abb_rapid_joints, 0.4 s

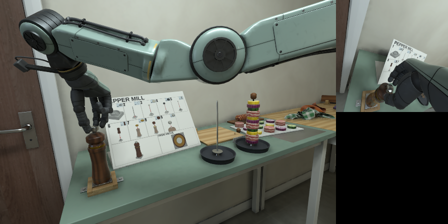R joints -20 70 39 -39 -110 84, 810 136 207, 0 0 -100, 21 -98 0, 34, tips 20 29 149, 31 83 150, 8 83 150, -13 48 80. Torso joints 589. Base. Camera 404 488 325, 40 -90 -19, -92 -39 -6
MoveAbsJ [-20.2,70.2,38.7,-39.2,-109.8,84.4], vmax, fine, tool0;
g_MoveTo 34.4;
Set_thumb [19.6,29.5,148.6];
Set_index [31.0,82.8,149.7];
Set_middle [8.4,83.0,150.0];
Set_ring [-13.2,48.3,79.7];
Set_torso [588.5];
Set_base [0.0,0.0,0.0];

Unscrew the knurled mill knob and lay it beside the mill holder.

MoveAbsJ [-20.1,70.2,38.8,-39.2,-109.8,84.3], vmax, fine, tool0;
g_MoveTo 24.7;
Set_thumb [19.7,34.7,148.6];
Set_index [31.0,78.8,149.6];
Set_middle [8.4,76.5,150.0];
Set_ring [-13.2,48.3,79.8];
